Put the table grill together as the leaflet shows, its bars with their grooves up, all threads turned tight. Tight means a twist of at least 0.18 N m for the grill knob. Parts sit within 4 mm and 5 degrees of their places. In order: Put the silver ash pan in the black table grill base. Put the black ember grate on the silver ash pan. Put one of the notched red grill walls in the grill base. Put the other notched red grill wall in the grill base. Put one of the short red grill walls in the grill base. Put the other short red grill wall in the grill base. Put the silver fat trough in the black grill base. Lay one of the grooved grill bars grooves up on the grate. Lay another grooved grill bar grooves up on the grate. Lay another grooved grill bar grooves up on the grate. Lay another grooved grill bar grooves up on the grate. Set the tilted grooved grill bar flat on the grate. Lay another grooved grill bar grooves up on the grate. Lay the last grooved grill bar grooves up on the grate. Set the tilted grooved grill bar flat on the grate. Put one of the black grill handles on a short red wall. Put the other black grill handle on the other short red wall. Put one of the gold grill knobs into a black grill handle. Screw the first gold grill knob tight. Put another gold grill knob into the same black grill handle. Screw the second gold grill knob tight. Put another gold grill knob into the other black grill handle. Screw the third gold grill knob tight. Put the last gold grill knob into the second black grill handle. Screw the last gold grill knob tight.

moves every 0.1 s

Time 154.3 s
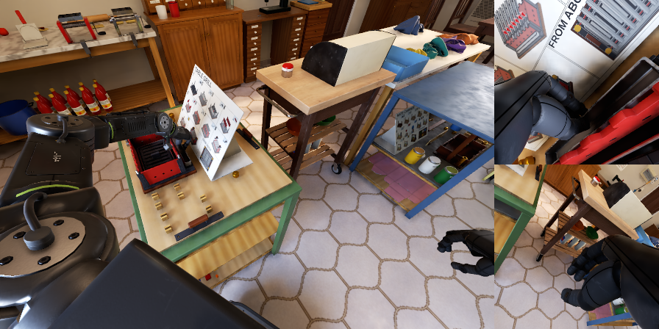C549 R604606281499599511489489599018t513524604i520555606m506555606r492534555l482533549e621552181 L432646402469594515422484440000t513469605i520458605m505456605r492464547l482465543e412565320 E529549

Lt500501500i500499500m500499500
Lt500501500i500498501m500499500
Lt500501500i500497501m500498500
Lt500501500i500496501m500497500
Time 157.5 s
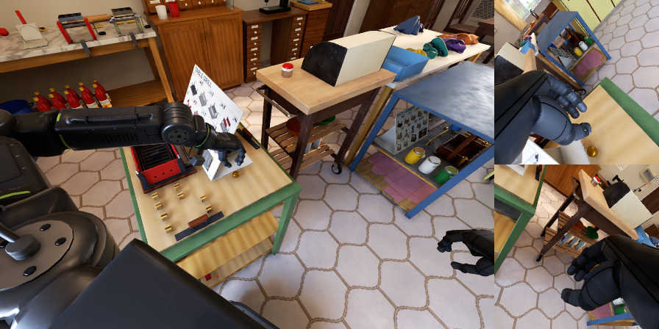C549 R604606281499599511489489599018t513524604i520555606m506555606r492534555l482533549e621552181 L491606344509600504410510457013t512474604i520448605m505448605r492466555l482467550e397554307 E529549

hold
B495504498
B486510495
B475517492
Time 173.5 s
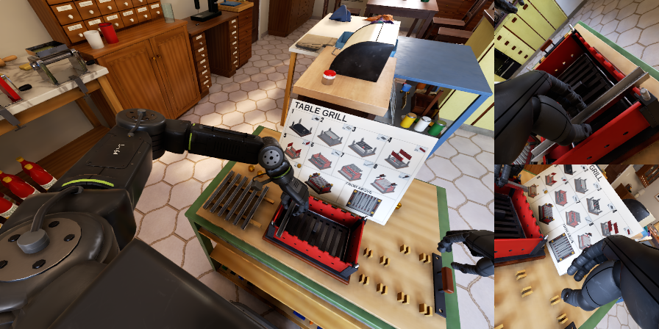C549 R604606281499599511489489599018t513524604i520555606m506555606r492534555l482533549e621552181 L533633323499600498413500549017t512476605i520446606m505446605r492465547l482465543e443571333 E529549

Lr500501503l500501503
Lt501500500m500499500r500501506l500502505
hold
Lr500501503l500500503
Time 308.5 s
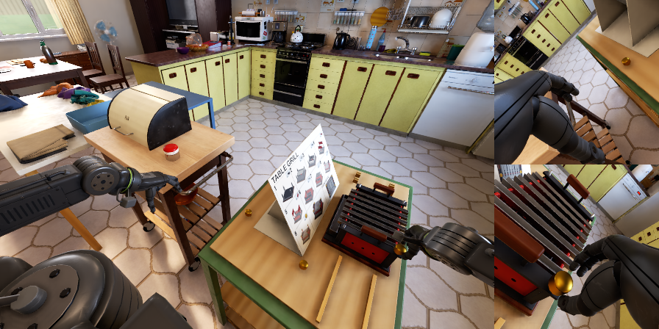C539 R609631323501600503558497582036t510514604i520562605m505563605r492534556l482533550e616564233 L440610349506599508442510419077t513505604i520416605m505416605r491466555l482467550e384558265 E536538

R466499498i500501500e496501508
R477499482t506506500i500501500e504498492
R497499476t502502500
R515499477
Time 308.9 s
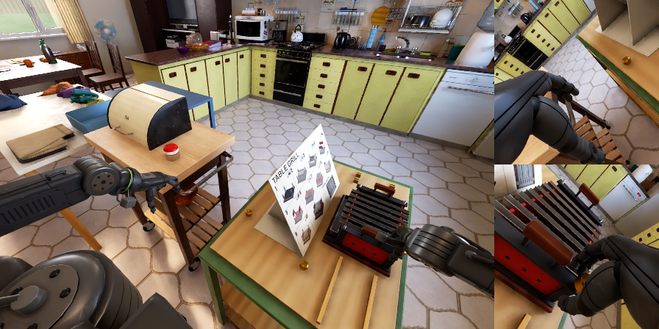C539 R601631320502600504558496582037t513515604i520563605m506566606r492534556l482533550e616564232 L441610349507599508442510419077t513505604i520416605m505416605r491466555l482467550e384558264 E536538

R524500479
R526500489m498492499
R525500507m499493499
R512499524i498493499m500499499
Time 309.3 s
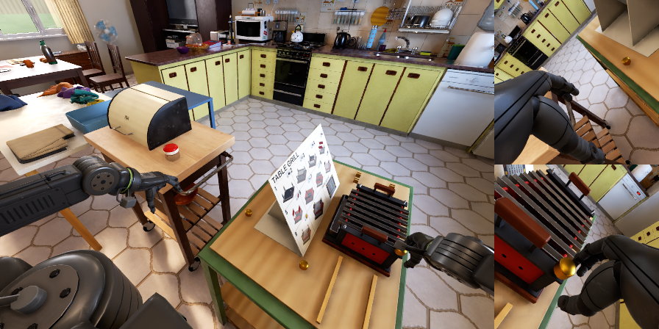C539 R609631317501600503558496582036t513515604i520565605m505563605r492534556l482533550e618564227 L440610349506599508442510419077t513505604i520416605m505416605r491466555l482467550e384558265 E536538

R490499532i500498500m500501500e486500532
R472500520
R465499498i500501500
R476499482t506506500
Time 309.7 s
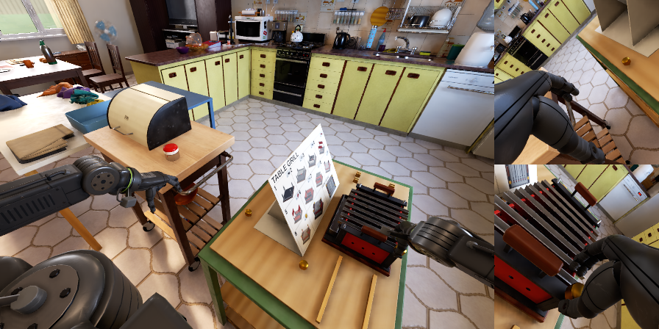C539 R603631324502600503558497582038t511513604i520563605m505563605r492534556l482533550e615564235 L440610349506599508442510419077t513505604i520416605m505416605r491466555l482467550e384558265 E536538

R497499476
R515499477t500501500
R524500479
R526501489m499492498e505497488
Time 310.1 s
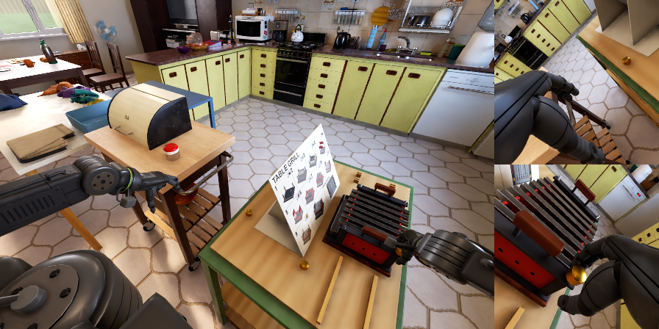C539 R605630317502600504557496582040t513515604i521568605m505568606r492534556l482533550e618564228 L441610349507599508442510419077t513505604i520416605m505416605r491466555l482467550e384558264 E536538

R525500507m500493499e498496506
R512499524i499493500m500499500
R490499532i500498500
R472500520
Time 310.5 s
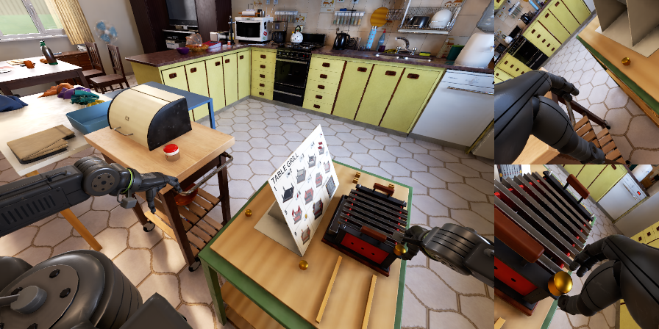C539 R609631323501600503558497581036t510514604i520563605m505563605r492534556l482533550e616564233 L440611349506599508442510419077t513505604i520416605m505416605r491466555l482467550e384558265 E536538

R465499498i500501500
R476499482t507506500
R497499476t502502500e508498484
R515500477e510495479
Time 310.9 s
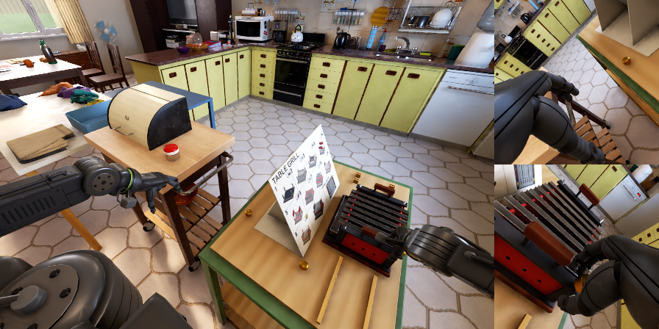C539 R601631320502600504558496582037t513515604i520563605m506566606r492534556l482533550e616565232 L441611349507599508442510419077t513505604i520416605m505416605r491466555l482467550e384558264 E536538

R525500479
R525500485m499492499
R521500496i499495500m499493499
R514500504i499493500m500499500
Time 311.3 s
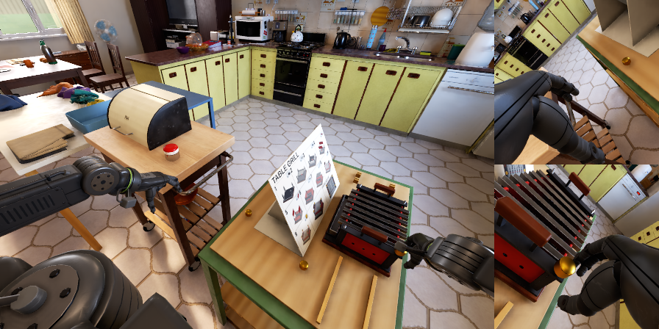C539 R609631315502600503558496582036t513515604i520565605m505563605r492534556l482533550e618563227 L440610349506599508442510419077t513505604i520416605m505416605r491466555l482467550e384558265 E536538

R507500507i500498500
hold
Ri500501500m500501500
hold
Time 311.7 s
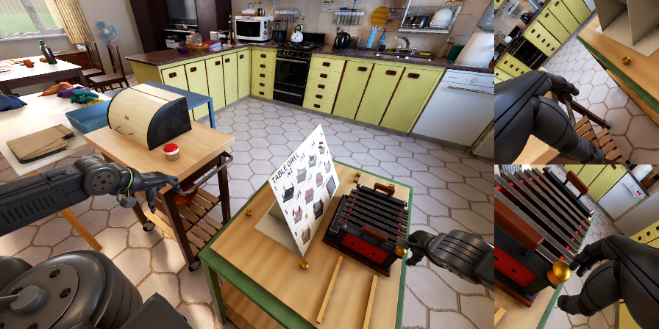C539 R611631317502600503558497582035t513515604i520563605m505563605r492534556l482533550e618564228 L440610349507599508442510419077t513505604i520416605m505416605r491466555l482467550e384558265 E536538

hold
R500499498
R501499500
R503499506
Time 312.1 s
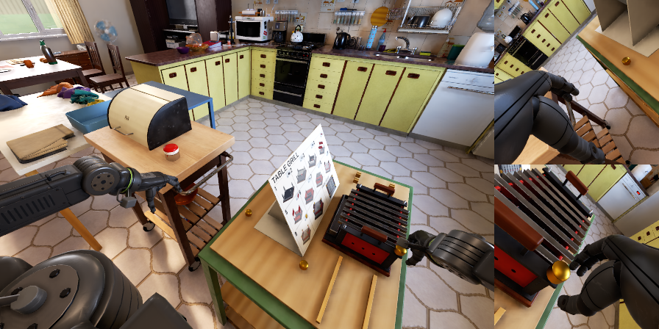C539 R611631318502600503558496581036t513515604i520563605m505564605r492534556l482533550e618564228 L440610349507599508442510419077t513505604i520416605m505416605r491466555l482467550e384558265 E536538

R503499514
R490499521
R476499522e488502525
R466499506e493499515
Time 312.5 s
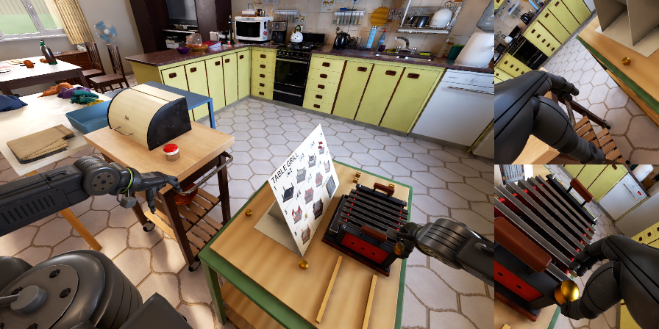C539 R606631324501600503558497582041t507510604i520563605m505564605r492534556l482533550e615564234 L440610349506599508442510419077t513505604i520416605m505416605r491466555l482467550e384558265 E536538

R467499489
R486499478t505505500
R507499476t501501500
R522500478
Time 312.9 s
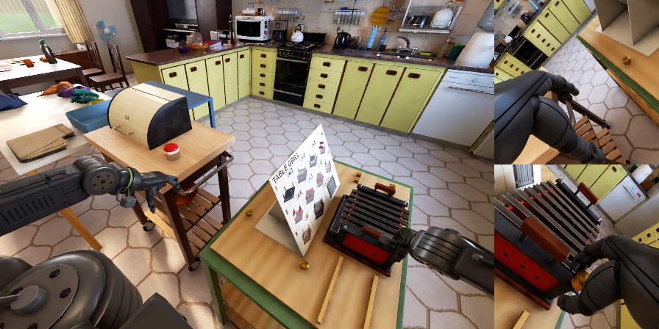C539 R603630318502600504558496582039t513515604i520564605m506569606r492534556l482533550e617564231 L441610349507599508442510419077t513505604i520416605m505416605r491466555l482467550e385558264 E536538

R526501481m499495499
R525500497m499493499
R520499516i498494499e495498513
R501499529m500499500e488498529
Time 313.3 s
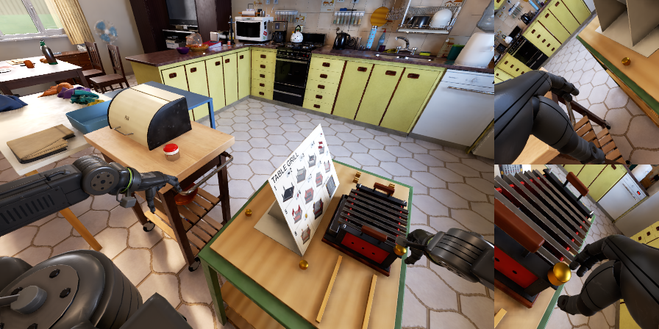C539 R610631320501600503558497582035t513515604i520563605m505563605r492534556l482533550e617563229 L440610349506599508442511419077t513505604i520416605m505416605r491466555l482467550e384558265 E536538

R480499529i500499500m500501500
R467499509
R468499489
R486500477t503505500
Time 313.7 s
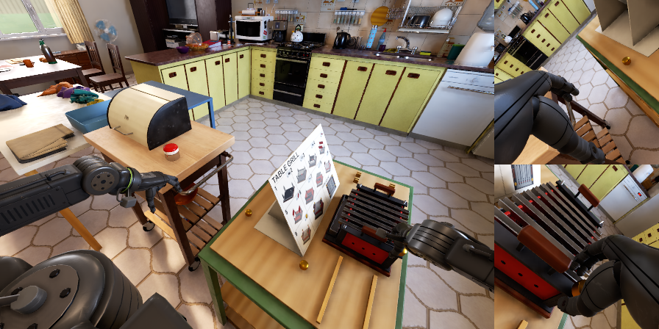C539 R601631322502600503558496582037t512514604i520563605m505564605r492534556l482533550e615564235 L441610349507599508442510419077t513505604i520416605m505416605r491466555l482467550e384558264 E536538

R507500476t501502500
R521500478
R526500482m499494499
R526500498i499498500m499492499e502496496
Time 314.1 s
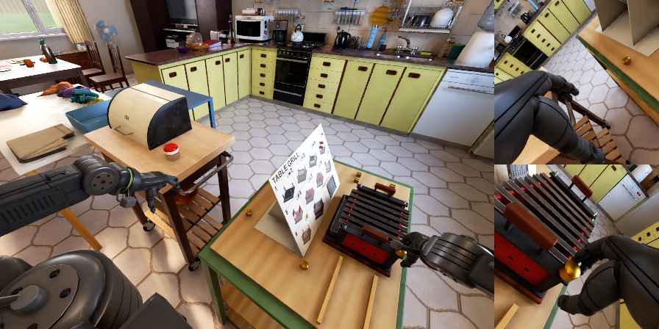C539 R607631316502600503558496582038t513515604i521568606m505564605r492534556l482533550e618564227 L440610349507599508442510419077t513505604i520416605m505416605r491466555l482467550e384558264 E536538

R520499516i498494499m500497499
R501499529t500499500m499500500
R480499529i500499500m500501500
R467499509
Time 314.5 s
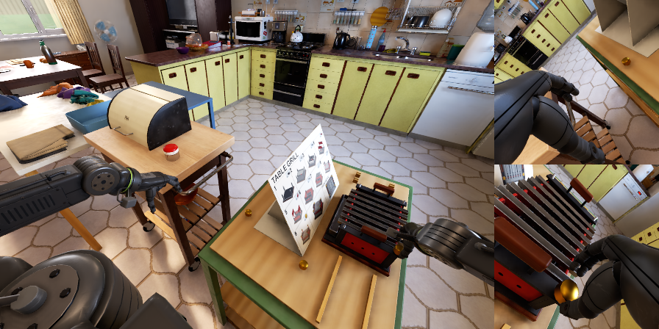C539 R606631324501600503558497582041t508510604i520563605m505563605r492534556l482533550e615564234 L440610349506599508442510419077t513505604i520416605m505416605r491466555l482467550e384558265 E536538

R468499489t506504500e500500500
R486499477t504505500e507497486
R507499476t501502500e509497481
R521500478e510498477
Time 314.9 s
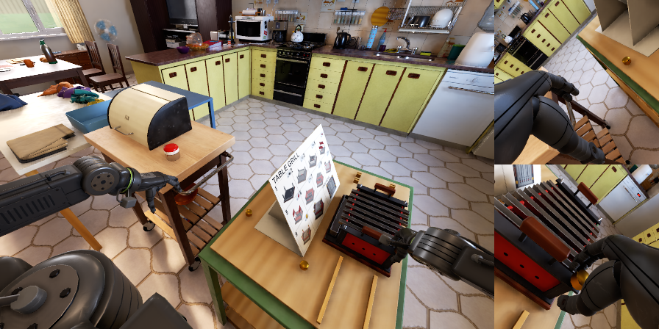C539 R603631318502600504558496582039t513515604i520563605m507570606r492534556l482533550e617563231 L441610349507599508442510419077t513505604i520416605m505416605r491466555l482467550e384558264 E536538

R526501482t499500500e508498481
R526500498m499492499e502498496
R520499516m499497499e495498513
R501498529m500499500
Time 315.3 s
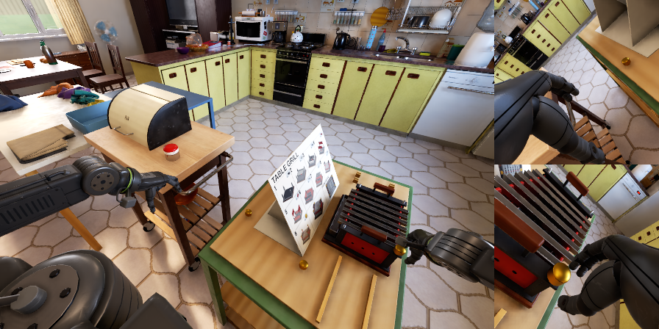C539 R610631320501600503558497582035t513515604i520564605m505562605r492534556l482533550e617563229 L440610349506599508442511419077t513505604i520416605m505416605r491466555l482467550e384558265 E536538

R480499529m500501500
R467499510
R468499489t506504500
R486500477t504505500
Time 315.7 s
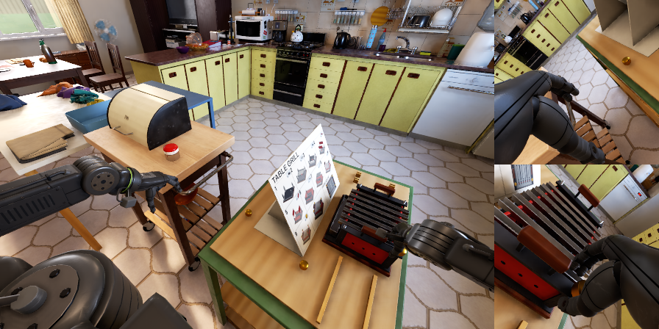C539 R601631322502600503558496582036t512514604i520563605m505563605r492534556l482533550e615564235 L441610349507599508442510419077t513505604i520416605m505416605r491466555l482467550e384558264 E536538

R507500475t501501500
R521500478e510495478
R526500482
R525500498m499492499
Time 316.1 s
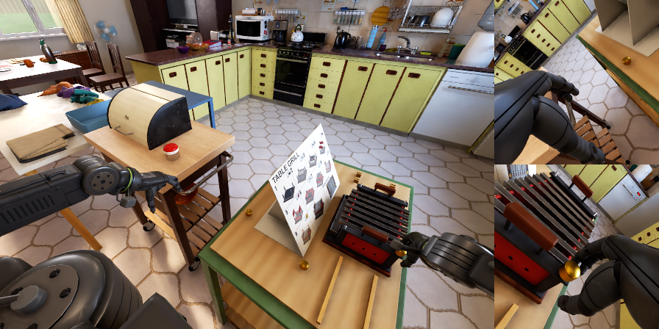C539 R607631316502600503558496582038t513515604i521568606m505564605r492534556l482533550e618563228 L440610349506599508442510419077t513505604i520416605m505416605r491466555l482467550e384558264 E536538

R520499516m500497500
R501499529m500499500
R480499529m500501500e486503529
R467499509e492500517
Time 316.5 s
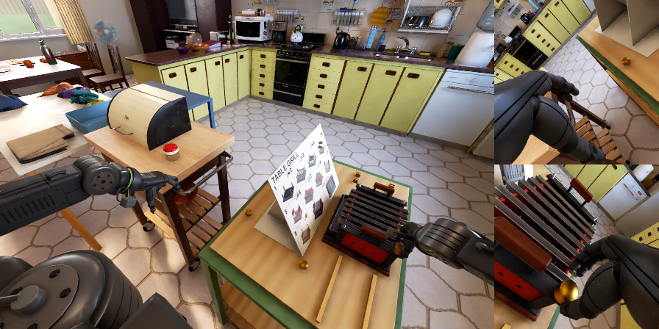C539 R606631324501600503558497582041t508509604i520563605m505563605r492534556l482533550e615563234 L440610349506599508442510419077t513505604i520416605m505416605r491466555l482467550e384558265 E536538

R468499489t506505500e500498500
R486500477
R507499476t501502500
R521500478
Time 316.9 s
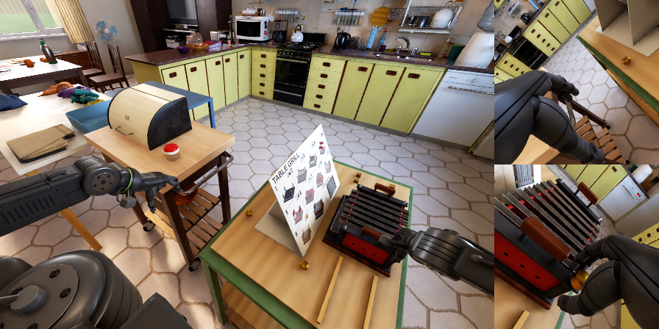C539 R603631318502600504558496582039t513515604i520563605m507570606r492534556l482533550e616563232 L441610349507599508442510419077t513505604i520416605m505416605r491466555l482467550e385558264 E536538

R526500482
R526500498t500499500m498492499
R521499516
R501499529m500499500e488500528
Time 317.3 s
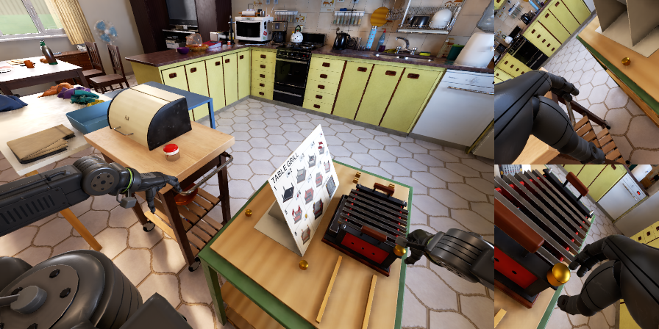C539 R610631320501600503558497582035t513515604i520564605m505562605r492534556l482533550e617563229 L440610349506599508442511419077t513505604i520416605m505416605r491466555l482467550e384558265 E536538

R479499529m501501500e486500530
R467499509e492500517
R468498489t505505500m500501500
R487499477
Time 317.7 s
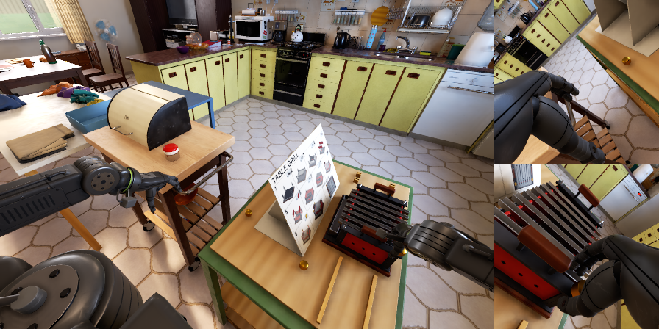C539 R601631322502600503558496582036t513514604i520563605m505564605r492534556l482533550e615563235 L441610349507599508442510419077t513505604i520416605m505416605r491466555l482467550e384558264 E536538

R507499476
R521500478
R525500481m499494499
R524500490m499491499e505496488
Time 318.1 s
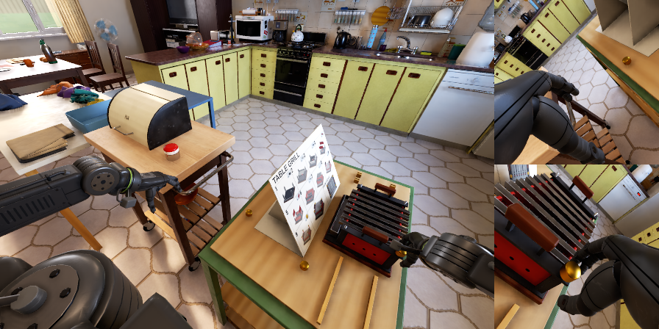C539 R607631315502600503557496582039t513515604i522569606m505565605r492534556l482533550e618563227 L441610348507599508442510419077t513505604i520416605m505416605r491466555l482467550e384558264 E536538

R517500502t499500500m500496499e499497503
R502501513499500501500i498495499m500499500e494498516
R487504517497498502500i500499500m500501500
R485504513497487501500
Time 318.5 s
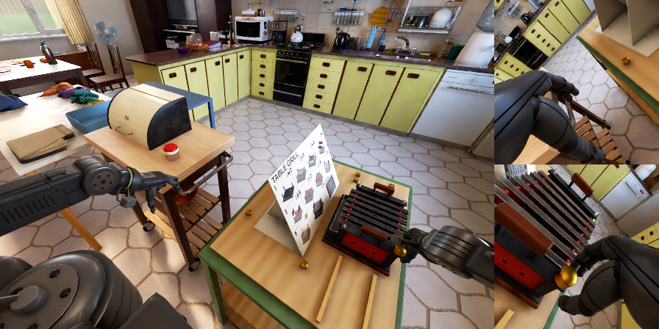C539 R607631320500600501556499583035t512515604i520563605m505563605r492534556l482533550e617562231 L440610349506599508442510419077t513505604i520416605m505416605r491466555l482467550e384558265 E536538

R491502505499475501500m500501500
R498500499500466500500i500501500
R501499497501462500500
R501499498500462500500
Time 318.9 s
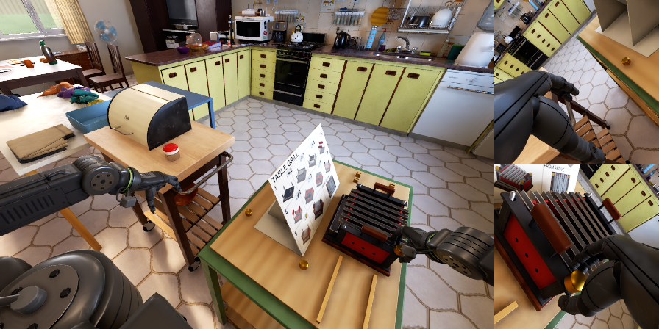C539 R605632321500600500519500598036t512515604i520564605m505563605r492534556l482533550e617561230 L440610349506599508442510419077t513505604i520416605m505416605r491466555l482467550e384558265 E536538

R501499499501464500500e501492499
R501499500501475500500
hold
hold
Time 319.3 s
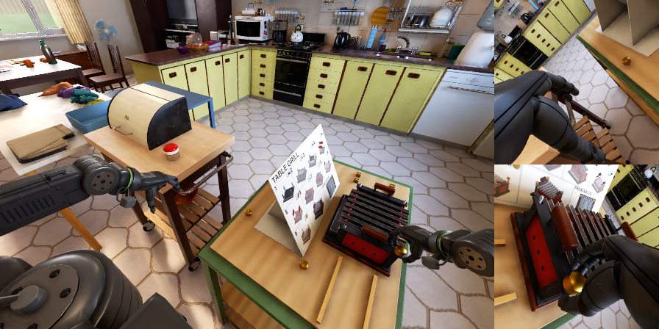C539 R606632321500600500492500600036t512515604i520564605m505563605r492534556l482533550e618559229 L440610349507599508442510419077t513505604i520416605m505416605r491466555l482467550e384558265 E536538

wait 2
R500499499t500502500i500497500m500497500
Rt500505500i500495500m500495500
Ri500495500
Rt500504500i500495500m500495500
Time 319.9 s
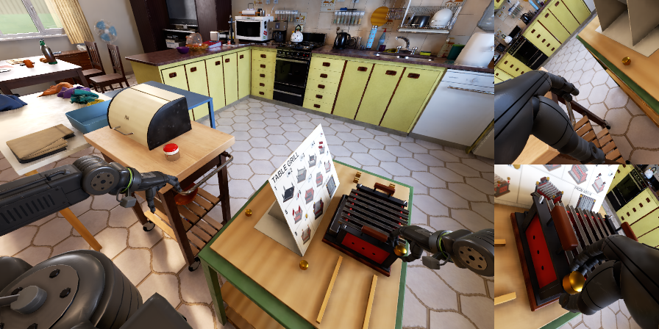C539 R606632321500600500492500600028t512519604i520560605m505559605r492534556l482533550e618559229 L440610349507599508442510419077t513505604i520416605m505416605r491466555l482467550e384558265 E536538

R500499499t500503500i500495500m500495500
R500499499500501500500t500503500i500495500m500495500
R500499499500507500500t500504500i500495500m500495500
R500499499500513500500t500499500i500495500m500497500
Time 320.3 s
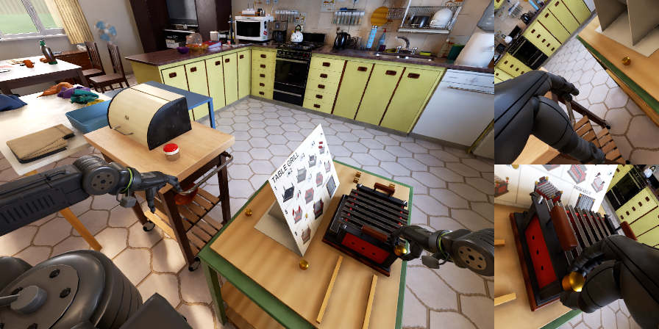C539 R606632321500600500494500600021t512521604i520554606m505555606r492534556l482533550e618559229 L440610349506599508442510419077t513505604i520416605m505416605r491466555l482467550e384558265 E536538

R500499499500519500500t500501500i500499500m500499500
R500500499500522500500t502514497i499494498m499494497r500500499l500500499
R500500498500524500500t503525491i498489495m499488494r500500497l500500498
R500499498501525500500t504532487i497485494m499484492l501500498e498503504
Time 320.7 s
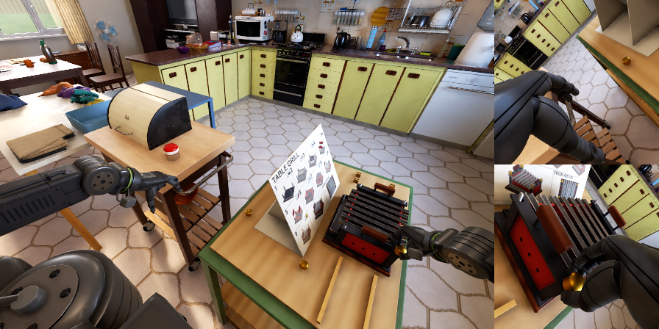C539 R606632321500600500519500598017t512523604i520552605m505554605r492534555l482533549e617559230 L440610349507599508442510419077t513505604i520416605m505416605r491466555l482467550e384558265 E536538

R501499499501525500500t504529487l501500498
R501499499500525500500t505529487i498485494m499482491r500500498l501500498
R501499498500525500500m499482492r500500498
R501499498500525500500t507530487r500500498l500500498
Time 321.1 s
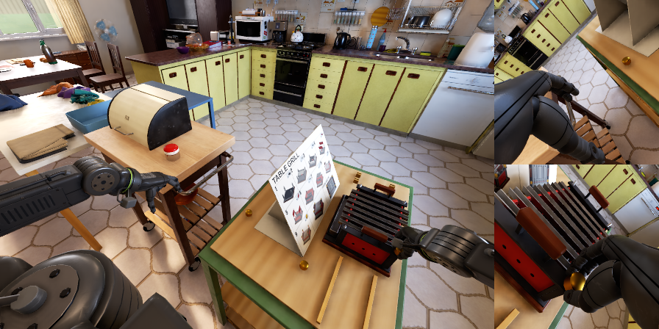C539 R606632321500600500548500588015t509524604i521551605m503554605r492534552l483533547e616561232 L441610349507599508442510419077t513505604i520416605m505416605r491466555l482467550e384558265 E536538

R501499499500525500500
R501499499500523500500t509529487r500500498l500500498e493502514
R501499498500516500500
hold
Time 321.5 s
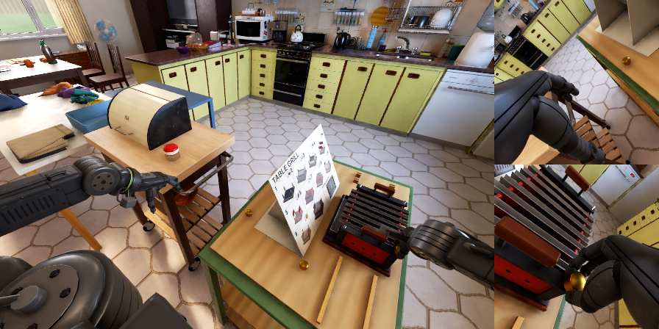C539 R606632321500600501569500572014t507525603i522550604m503554605r492533550l482533545e615562236 L441610349507599508442510419077t513505604i520416605m505416605r491466555l482467550e384558264 E536538

R501499498500503500500t512529487r500501498l500501499
hold
hold
Rt509523492i496489496m501487494l500500499
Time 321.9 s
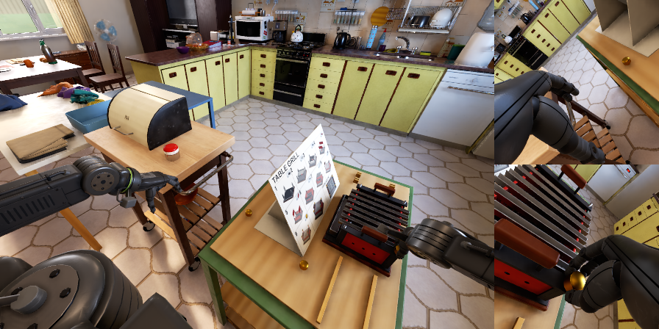C539 R606632321500600501571500570015t508525604i522550605m504554605r492534548l482534544e614562236 L441610349507599508442510419077t513505604i520416605m505416605r491466555l482467550e384558264 E536538

Rt503508498i498496499m501495498l500499500
Rt500499500i500501500m500501500r500500501
Rt500499500m499501500l500500501
Rt501499500i500502500m499501500
Rt501498500i500502500m499502500
